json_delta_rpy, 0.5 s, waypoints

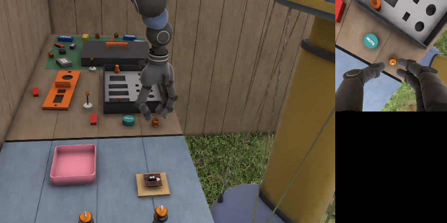R 568 -156 856, -1 0 -100, -99 -12 1, 30, tips 0 -27 177, 15 25 178, -15 25 178. Base. Camera 1038 614 1412, -48 -71 -52, -85 52 7

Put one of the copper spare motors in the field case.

{"arm": {"position": {"x": -1.5, "y": -3.9, "z": -25.9}, "rotation": {"roll": 0.4, "pitch": -0.5, "yaw": 0.0}, "thumb": {"thumb_x": 0.0, "thumb_y": 0.0, "thumb_z": 0.1}, "index": {"index_x": 0.0, "index_y": -0.2, "index_z": -0.4}, "middle": {"middle_x": 0.0, "middle_y": -0.2, "middle_z": -0.4}}}
